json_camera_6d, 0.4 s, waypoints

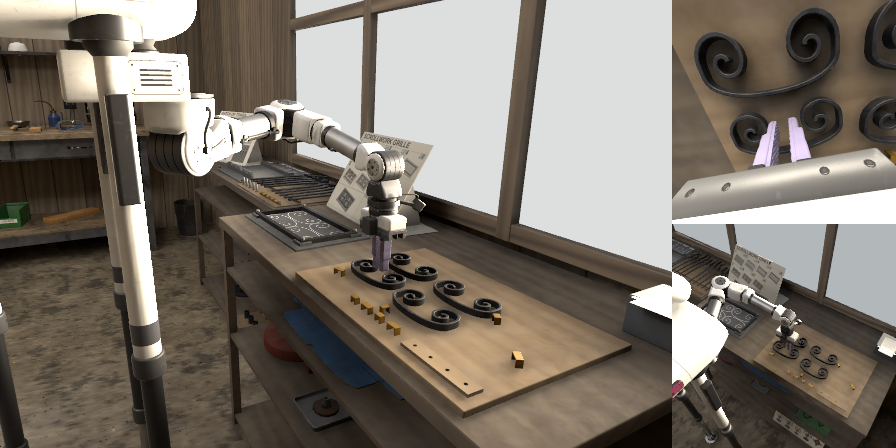R 101 90 1094, -2 96 28, 51 25 -82, 15. Base. Camera 434, 1 -96 -28
{"arm": {"position": [0.101, 0.090, 1.094], "rotation": [0.861, -0.130, 0.492, 0.508, 0.248, -0.825], "gripper": 0.015}, "base": [0.000, 0.000, 0.000]}

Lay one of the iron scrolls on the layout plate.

{"arm": {"position": [0.101, 0.103, 1.097], "rotation": [0.861, -0.130, 0.491, 0.508, 0.247, -0.825], "gripper": 0.015}, "base": [0.000, 0.000, 0.000]}
